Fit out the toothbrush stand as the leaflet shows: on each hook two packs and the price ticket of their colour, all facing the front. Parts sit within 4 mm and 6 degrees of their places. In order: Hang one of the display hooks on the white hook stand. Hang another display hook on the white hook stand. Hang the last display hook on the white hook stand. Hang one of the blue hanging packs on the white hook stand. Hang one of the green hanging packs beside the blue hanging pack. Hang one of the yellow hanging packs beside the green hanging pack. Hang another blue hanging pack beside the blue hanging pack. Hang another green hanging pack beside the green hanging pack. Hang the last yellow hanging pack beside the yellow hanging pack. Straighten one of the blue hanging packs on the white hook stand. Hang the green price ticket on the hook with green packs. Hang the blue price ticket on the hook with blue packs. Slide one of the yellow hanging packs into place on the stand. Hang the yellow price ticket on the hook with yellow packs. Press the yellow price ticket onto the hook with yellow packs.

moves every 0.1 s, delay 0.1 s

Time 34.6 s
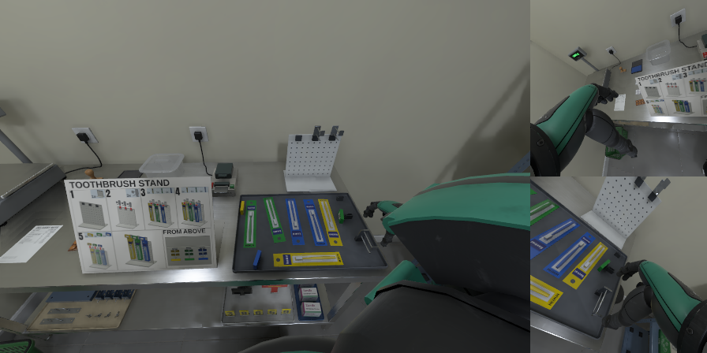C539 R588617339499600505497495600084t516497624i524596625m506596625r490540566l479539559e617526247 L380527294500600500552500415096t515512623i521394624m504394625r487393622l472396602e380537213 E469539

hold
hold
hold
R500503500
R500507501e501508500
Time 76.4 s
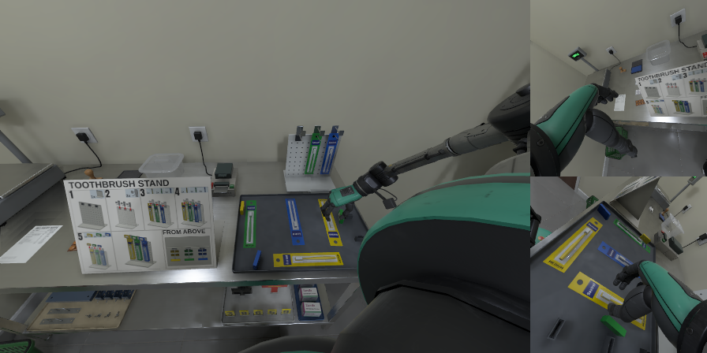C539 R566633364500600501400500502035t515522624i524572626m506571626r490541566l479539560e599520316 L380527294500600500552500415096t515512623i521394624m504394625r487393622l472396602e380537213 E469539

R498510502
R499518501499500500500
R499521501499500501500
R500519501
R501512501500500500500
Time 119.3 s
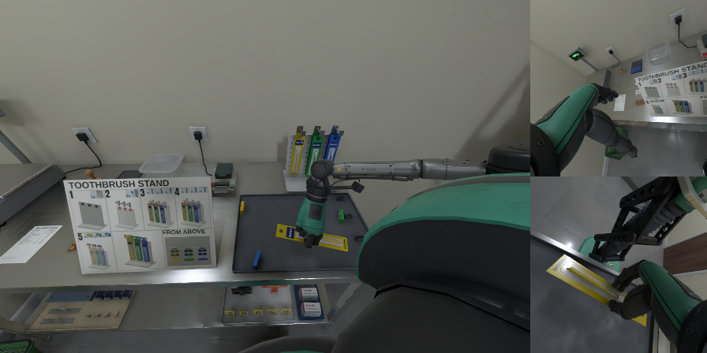C539 R536620340492596527475524406021t515528624i524564626m507564625r490541557l478541552e606534308 L380527294500600500552500415096t515512623i521394624m504394625r487393622l472396602e380537213 E469539

R501484523516516510500r499501499l500501499
R500488524517515511500
R499490524516515512500
R499491524516514513500
R498492525517514514500
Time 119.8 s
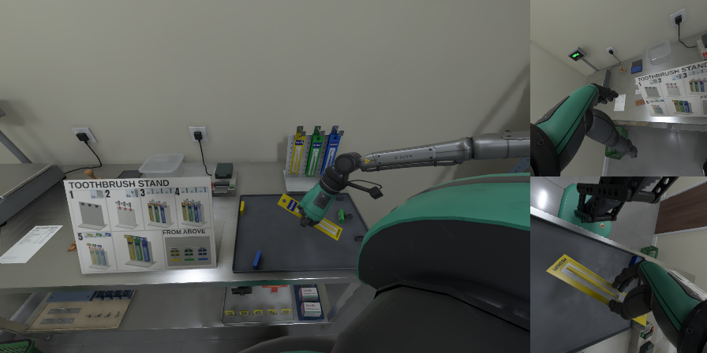C539 R536612354486581556444540428021t515528624i524564626m507564625r490542556l478542551e609519301 L380527294500600500552500415096t515512623i521394624m504394625r487393622l472396602e380537213 E469539

R498491526517513514500
R498490528517513514500
R499487530517512515500
R500486531516511515500
R502486532516510514500
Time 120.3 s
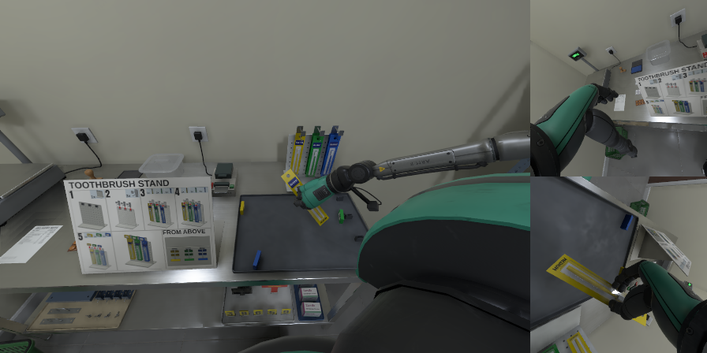C539 R535605369484557581419540457021t515528624i524564626m507564625r490542556l478542551e611517298 L380527294500600500552500415096t515512623i521394624m504394625r487393622l472396602e380537213 E469539

R502487531515510514500
R502488532516509515500
R503491534516508515500
R503498535517508515500
R504506537517508515500
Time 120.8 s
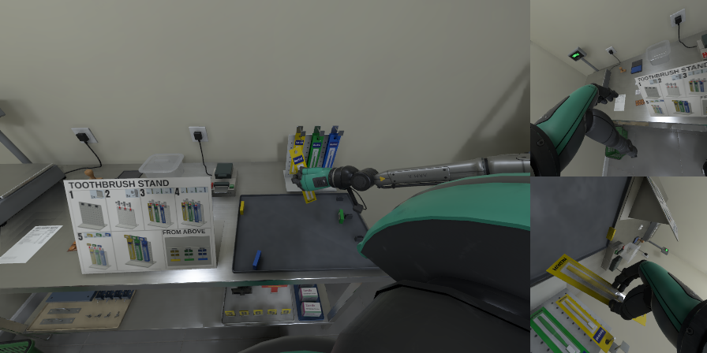C539 R537598388488528595405524481021t515528624i524564626m507564625r490542556l478542551e612529300 L380527294500600500552500415096t515512623i521394624m504394625r487393622l472396602e380537213 E469539

R504513537517507515500
R503519536517506515500
R502518533514505512500
R501514530509504507500
R500508524504502503500
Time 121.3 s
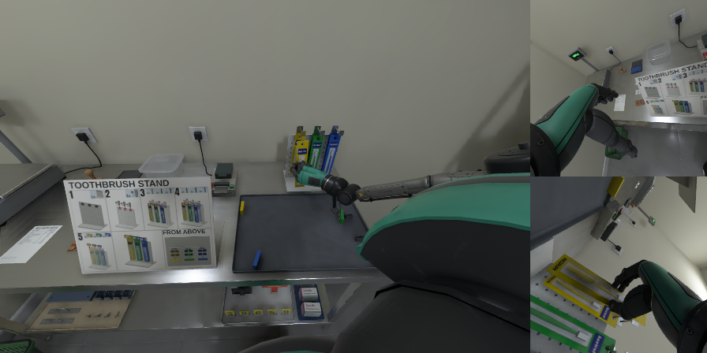C539 R539604406495498600400503496021t515528624i524564626m507564625r490542556l478542551e602545312 L380527294500600500552500415096t515512623i521394624m504394625r487393622l472396602e380537212 E469539

R499503516501501501500
R500500508
R500500503
hold
hold
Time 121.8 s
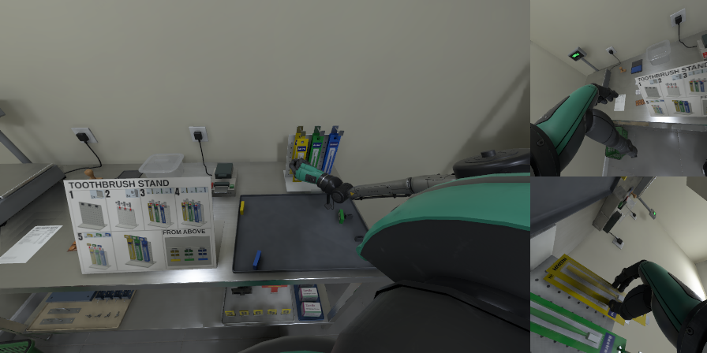C539 R539605413497496600400501497021t515528624i524564626m507564625r490542556l478542551e600548314 L380527294500600500552500415096t515512623i521394624m504394625r487393622l472396602e380537213 E469539

R500501502501500501500t502515496r500501500
R500502505502499501500
R500502507
R500501510501499501500
R500501513
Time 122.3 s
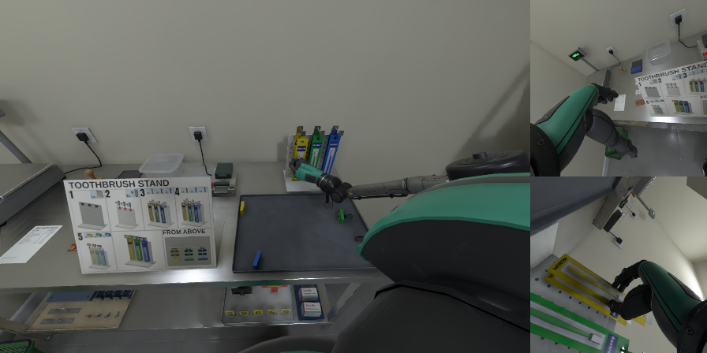C539 R539606417496494600400499496021t515528624i524564626m507564625r490543556l478542551e598550316 L380527294500600500552500415096t515512623i521394624m504394625r487393622l472396602e380537213 E469539

R500501514
R499501515
R500500515e490503509
R500501511
R500502506
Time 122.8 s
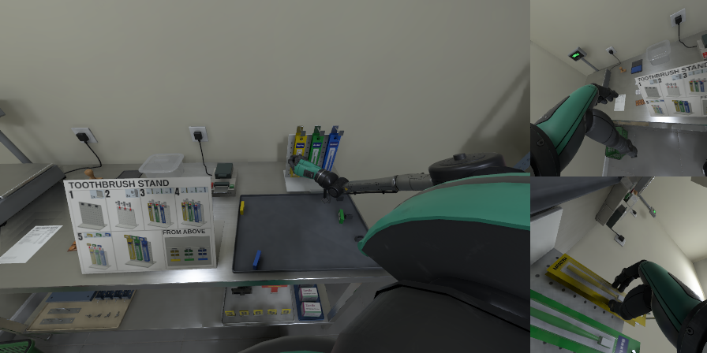C539 R539606423495494600400499495021t515528624i524564626m507564625r490543556l478542551e593552319 L380527294500600500552500415096t515512623i521394624m504394625r487393622l472396602e380537213 E469539

R500504501
R500503500
hold
R500502499
hold
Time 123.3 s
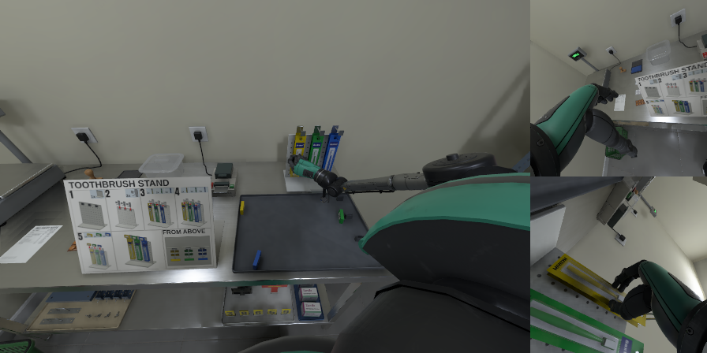C539 R539607424496493600400499496021t515528624i524564626m507564625r490543556l478542551e592553320 L380527294500600500552500415096t515512623i521394624m504394625r487393622l472396602e380537213 E469539

hold
Rt502511497i499494498m499495498
Rt501504499i500498499m500498499
Rt500499500i500501500m500501500
Rt500499500i500502500
R500501500t500499500i500502500m500502500
Rt500498500i500503500m500503500
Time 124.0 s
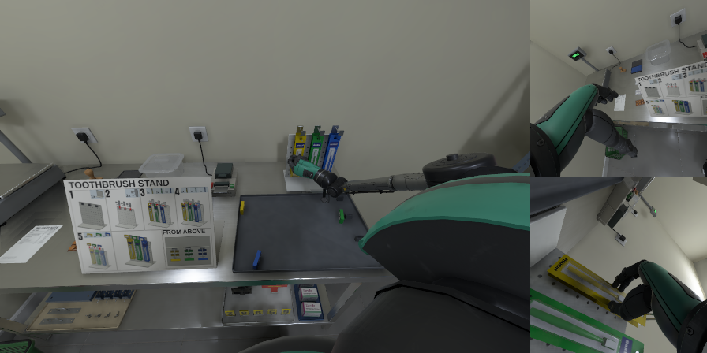C539 R539608424496494600400499496025t515526624i524566626m506566625r490543556l478542551e592553320 L380527294500600500552500415096t515512623i521394624m504394625r487393622l472396602e380537213 E469539

Rt501495500i500506500m500506500r500499501l500499501
Rr500499502l501497503
Rt500497500r500498506l501498505
Rr500499504l501499503
Rr500499507l500501504
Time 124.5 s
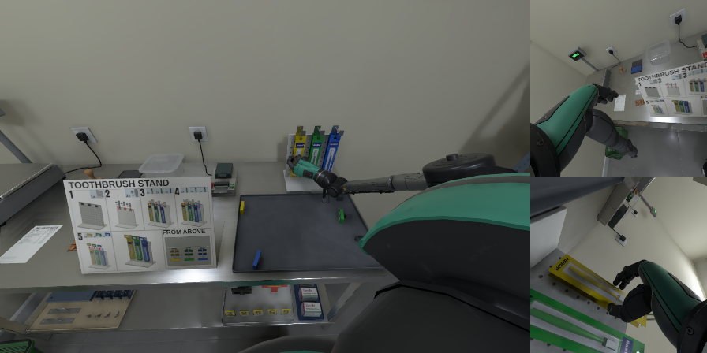C539 R539608424496494600400499496035t515521624i524572625m507572625r490541560l478540554e592553320 L380527294500600500552500415096t515512623i521394624m504394625r487393622l472396602e380537213 E469539

R500500497l500499504
R500500492t500501500
R501499484r500500502l501499503
R502499476l501500501
R504499468500500499500
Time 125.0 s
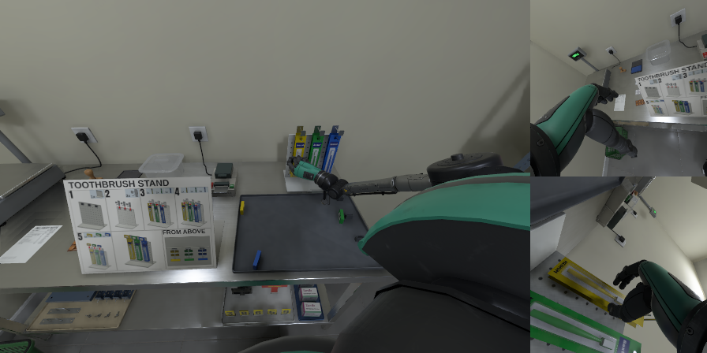C539 R539608419496494600400499496035t515522624i524572625m507572625r490540566l479539559e596551317 L380527294500600500552500415096t515512623i521394624m504394625r487393622l472396602e380537213 E469539

R509499464500500498500
R523498472499498494500
R538499483497497492500
R552498494494497495500
R558498501493497499500
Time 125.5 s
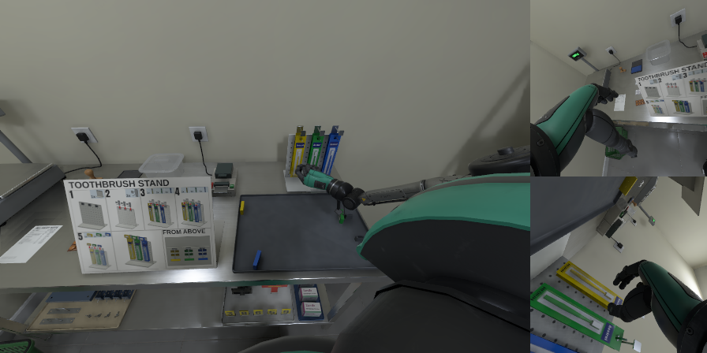C539 R550607405493498600401508493035t515522624i524572625m507572625r490540566l479539559e606541309 L380527294500600500552500415096t515512623i521394624m504394625r487393622l472396602e380537213 E469539

R557498505498500503500
R550500508502503506500
R535500514505505506500
R520500519505505503500
R507500518
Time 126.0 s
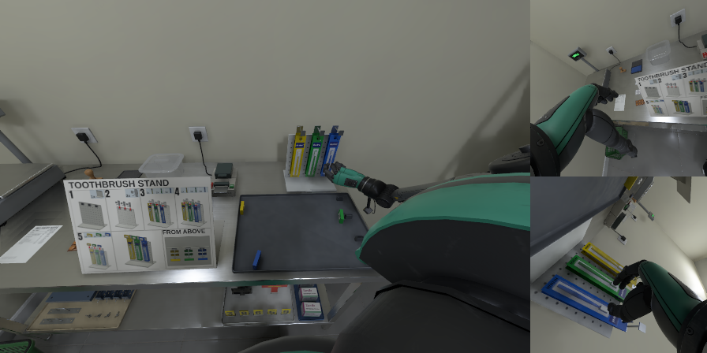C539 R575607410495497600400501495035t515522624i524572625m506572625r490540566l479539559e605543309 L380527294500600500552500415096t515512623i521394624m504394625r487393622l472396602e379537213 E469539

R502500515
R500500508
hold
hold
hold
R499500504
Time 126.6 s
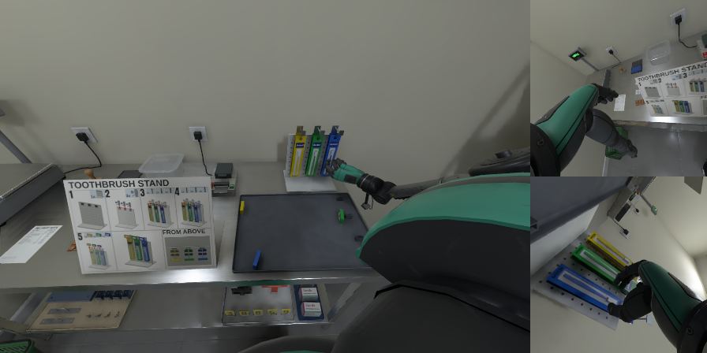C539 R576607415497496600400501497035t515522624i524572625m506572625r490540566l479539559e604545311 L380527294500600500552500415096t515512623i521394624m504394625r487393622l472396602e380537213 E469539

R499500509
R499500516
R499500521
R499500523501500500500
R500500520
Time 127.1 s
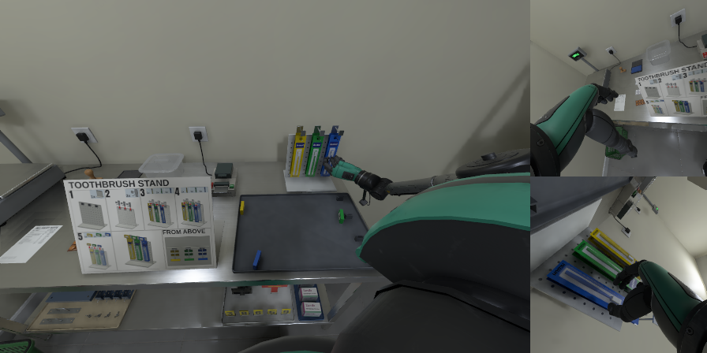C539 R576607422497495600400501497035t515522624i524572625m506572625r490540566l479539559e599550315 L380527294500600500552500415096t515512623i521394624m504394625r487393622l472396602e380537213 E469539

R500499513
R499499508
hold
hold
hold
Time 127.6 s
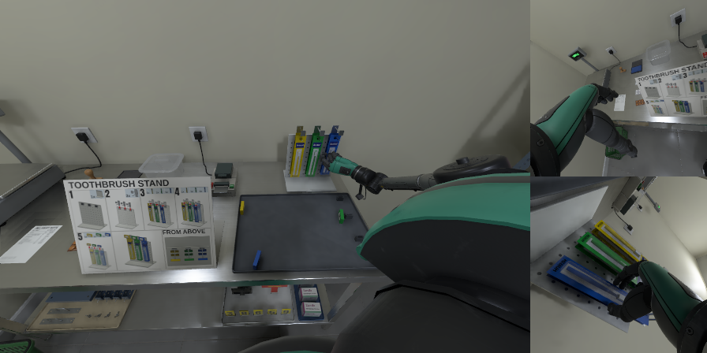C539 R576607428497495600400501497035t515522624i524572625m506572625r490540566l479539559e596553317 L380527294500600500552500415096t515512623i521394624m504394625r487393622l472396602e380537213 E469539

hold
Rt500505500i500495500m500495500
hold
Rt500505500i500495500m500495500
Rt500500499i500494500m500499500
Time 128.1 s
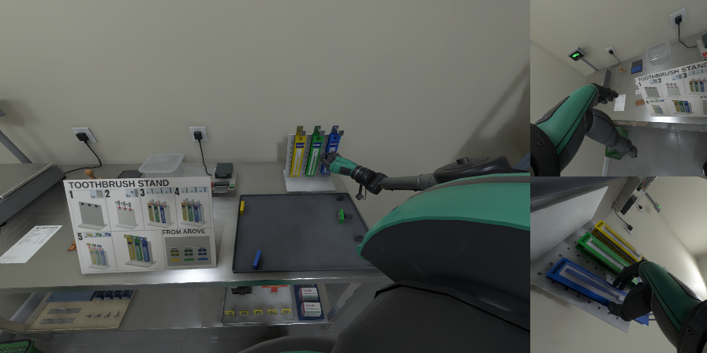C539 R576607427497495600400501497029t515525625i524568626m507569626r490540566l479539559e596553317 L380527294500600500552500415096t515512623i521394624m504394625r487393622l472396602e380537213 E469539

Ri500495500
Ri500494500
Rt500499500i500494499
Rt500505500i499498499m500497499
Rt501512498i499497498m500494498r500500497l500501498
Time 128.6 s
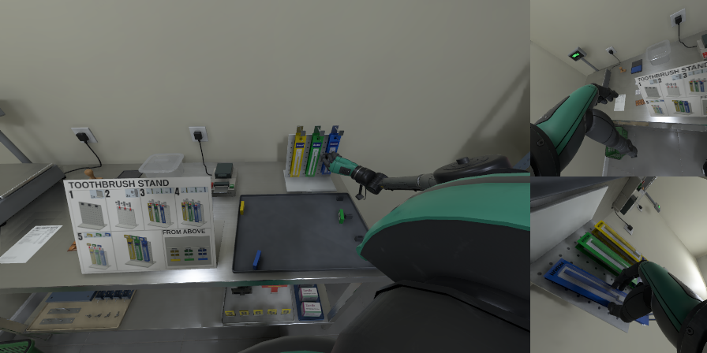C539 R576607427497495600400501497027t515522624i524561626m506568626r490540566l479539559e596553317 L380527294500600500552500415096t515512623i521394624m504394625r487393622l472396602e380537213 E469539

Rt502517496i499496498m499493497l501500497
Rt501515496i499494498r500500497l501500497
Rr500500497l501500498
Rr500500497l500500498
Rl500500498
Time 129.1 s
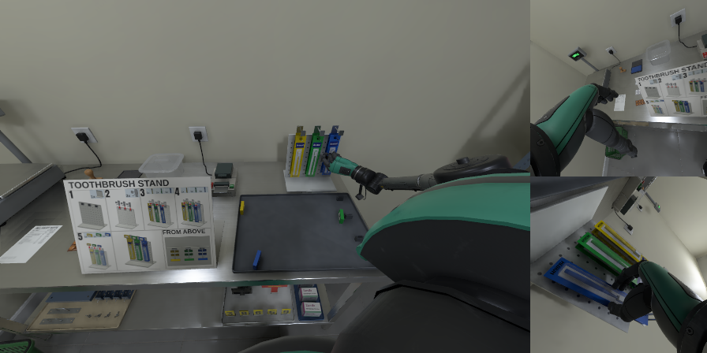C539 R576607427497495600400501497026t515524624i523562625m506568625r490540562l479539556e596553317 L380527294500600500552500415096t515512623i521394624m504394625r487393622l472396602e380537213 E469539

Rr500500497l500500498
R500499500499499502500
R498497499498499505500r500501497l500501498
R498496496498499505500
R499497494499499503500
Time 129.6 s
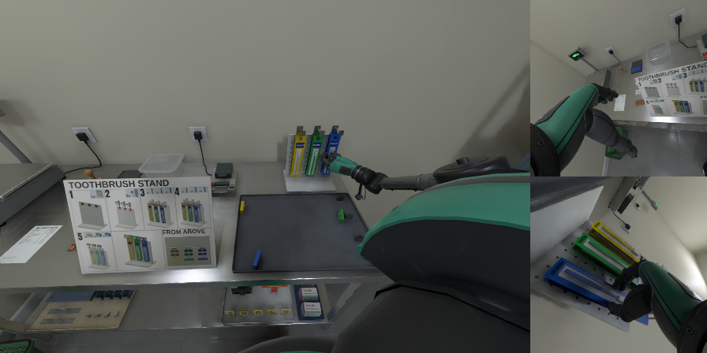C539 R575606427496497600400496496026t515524624i523562625m506568625r490541558l479540553e597552316 L380527294500600500552500415096t515512623i521394624m504394625r487393622l472396602e380537213 E469539

R500498494r500501498l500501499
hold
R501500499
R500502500r499501499l500501499
R500503500
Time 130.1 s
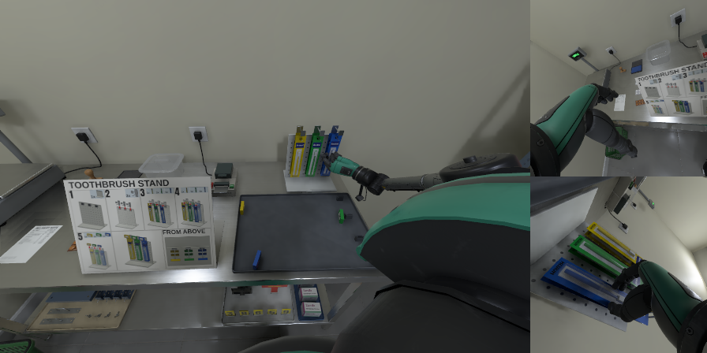C539 R575606425496497600400495496026t515524624i523562625m506568625r490542556l478541551e597552316 L380527294500600500552500415096t515512623i521394624m504394625r487393622l472396602e380537213 E469539

R500502500
R500501500
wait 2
R500500500r500501500
Rt501511498i500497499m500494498r500500502l500499501
Rt501504499i500504500m500499499r500499504l501499502
Rt500499500i500509501m500503500r500498508l501498507
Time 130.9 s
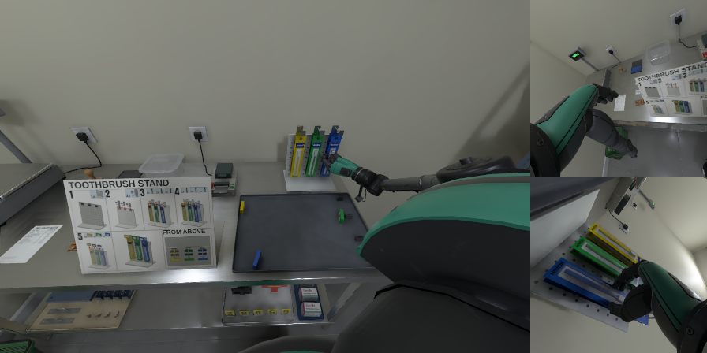C539 R575607425496497600400495496026t515524624i524562625m506568625r490543557l478541551e597552316 L380527294500600500552500415096t515512623i521394624m504394625r487393622l472396602e380537213 E469539

Rt500498500i500510500r500499505l501498505
Rt500497500i500507500m500503500l500499503
Rr500500502l500500502
Rm500501500l501499502
R500500499r500500502l501499502
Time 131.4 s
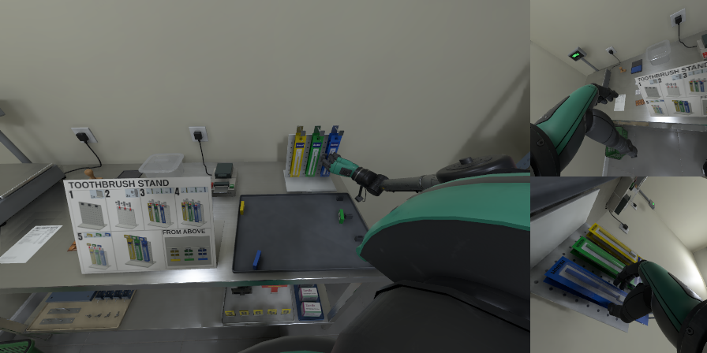C539 R575607425496497600400495496035t515522624i523572625m506572625r490541564l478539558e597552316 L380527294500600500552500415096t515512623i521394624m504394625r487393622l472396602e380537213 E469539

R500500497i500499500r500500502l501500502
R500499493
R501499486r500499501
R501500479
R502500470
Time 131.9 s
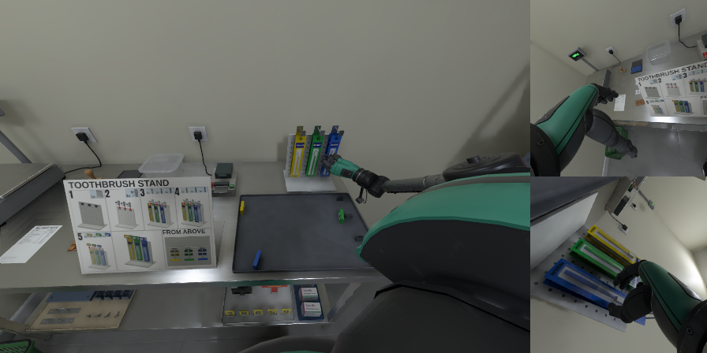C539 R575607421496497600400495496035t515522624i523571625m506572625r490541566l479539560e601549313 L380527294500600500552500415096t515512623i521394624m504394625r487393622l472396602e380537213 E469539

R502499465
R501499469
R500500477
R500500488
hold
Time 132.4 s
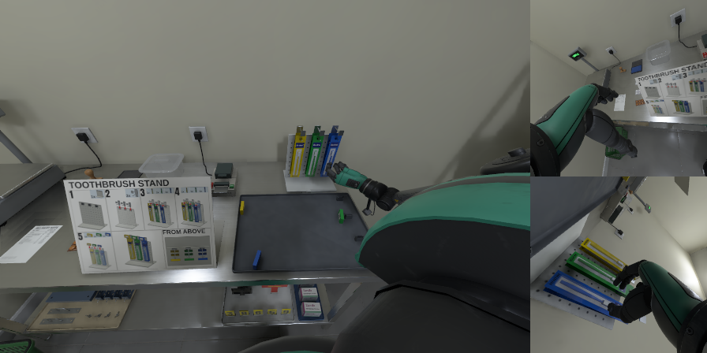C539 R576607407496497600400495496035t515522624i523571625m506572625r490540566l479539560e606542308 L380527294500600500552500415096t515512623i521394624m504394625r487393622l472396602e380537213 E469539

hold
hold
R500499500
Rt500497501i500505501m500496499
Rt500487502i498515502m499484489
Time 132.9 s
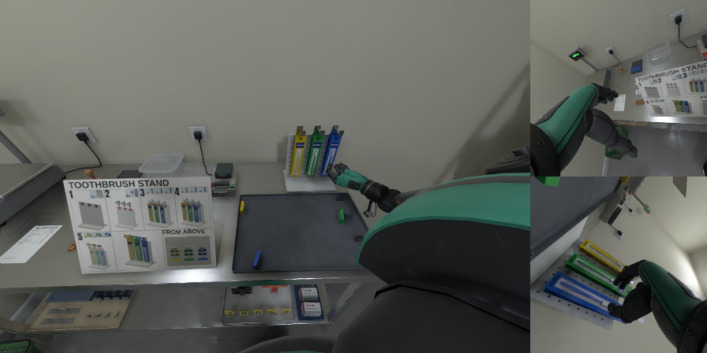C539 R576607406496497600400495496036t515521624i523572625m506572625r490540566l479539560e606542308 L380527294500600500552500415096t515512623i521394624m504394625r487393622l472396602e380537213 E469539

Rt500476501i496524501m499474471
Rt500471498i493526498m500478460
Rt500478497i494520497m501487465
hold
Ri498504499m501498492
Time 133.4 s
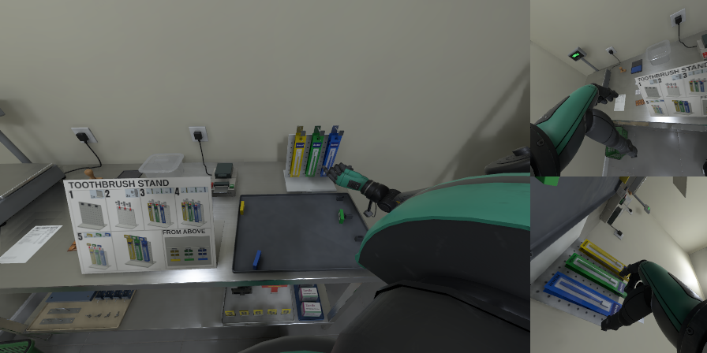C539 R576607406496497600400495496070t515489623i516605624m506543580r490540566l479539560e606542308 L380527294500600500552500415096t515512623i521394624m504394625r487393622l472396602e380537213 E469539

Rm500500495
hold
Rt500507502i500498501
R499501498498503502500t500513502i500493502
R499501495496506504500t501515501i500489501
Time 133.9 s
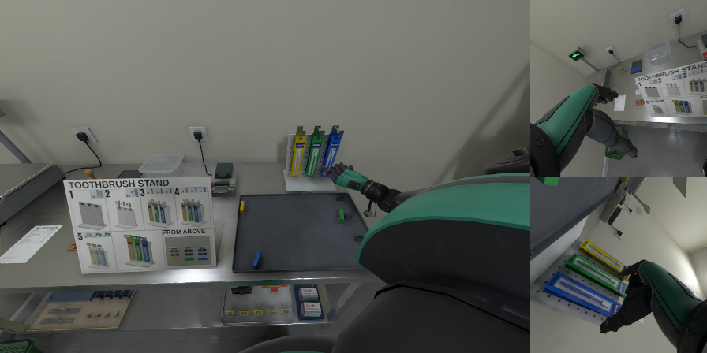C539 R576607406497498600400494497064t515494624i515603625m506543575r490540566l479539560e606541308 L380527294500600500552500415096t515512623i521394624m504394625r487393622l472396602e380537213 E469539

R498502491494511507500t500511500i500488501
R497503489491516510500t500499500i500497500m500500499
R496505487489519512500t500506500i500491500m500500498r500500498l500500498
R496505486489520512500t500501500i500496500m500500499r501500500l500500499
R496505486489520512500t500505500i500496500
